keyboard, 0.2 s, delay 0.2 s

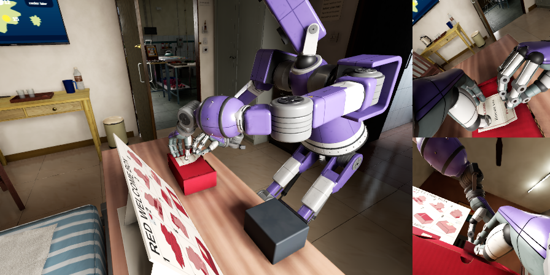R -44 406 721, -67 42 -61, -44 -89 -14, 0, tips 15 40 124, 21 50 125, 4 51 126, -12 51 121. L -100 403 699, 1 100 -1, 61 -2 -79, 28, tips 15 -25 124, 21 -68 125, 4 -68 125, -12 -69 122. Base. Camera 1254, -1 43 90, 100 2 0

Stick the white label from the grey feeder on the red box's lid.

L> f5
